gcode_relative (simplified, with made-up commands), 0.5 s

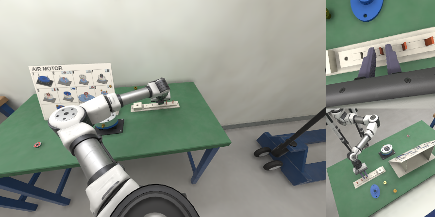R 843 -85 55, 57 -1 -82, -2 -100 0, 19. Camera 252 -13 547, 72 -12 -69, -16 -99 0

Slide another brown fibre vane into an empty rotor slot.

G91 G1 X0.2 Y0.9 Z4.0 A0.0 B0.0 C0.0 S0.4
